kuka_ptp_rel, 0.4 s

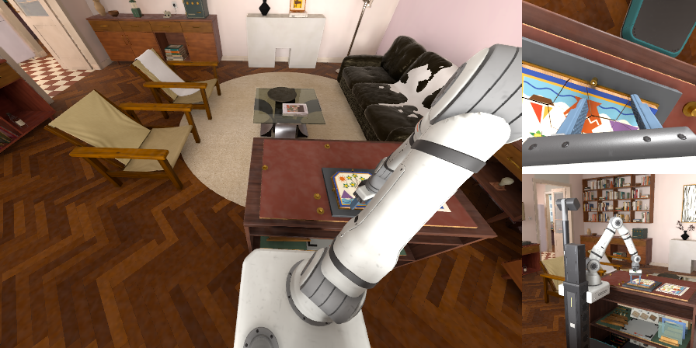R joints 37 26 129 0 25 118, 381 -245 876, 1 0 -100, -41 91 0, 64. Torso joints 505. Base. Head 3 52. Camera -1 154 1530, 62 3 -78, 5 -100 0

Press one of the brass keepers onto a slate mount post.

PTP_REL {A1 -0.60, A2 -3.77, A3 0.34, A4 -0.08, A5 3.45, A6 0.68}
